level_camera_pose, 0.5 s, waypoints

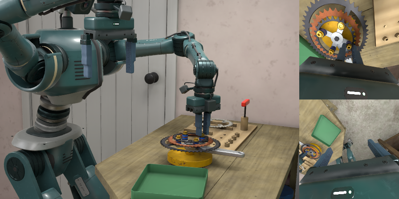R -91 133 996, 0 100 1, -74 0 -67, 110. L 182 389 1398, 0 100 0, 84 0 54, 20. Base. Camera 1339, 0 20 98, 100 -1 0
R477533499500600501426500433110 L545597600500600500584500554020 B500500500

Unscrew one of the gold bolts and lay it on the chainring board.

L545598600500600500584500554002
